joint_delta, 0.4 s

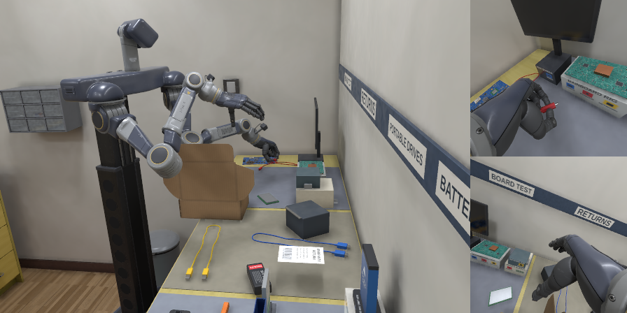R joints 11 69 -47 108 33 -94 58, 506 34 372, 24 38 -89, 94 13 31, 96, tips 15 -12 123, 21 106 124, 4 106 125, -13 107 122, -28 104 102. L joints -43 58 100 108 -38 -52 7, 481 384 93, 37 -12 -92, -29 -96 0, 2, tips 18 -33 106, 19 -56 109, 6 -45 63, -10 -43 56, -22 -42 51. Torso joints 674. Base. Camera 1058 -1208 656, -42 86 -30, 90 42 -6

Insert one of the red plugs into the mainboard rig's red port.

R500500500500500500500500 L460617570425169665841498t500497498i501508496m500500500r500500500l500500500 B500500500
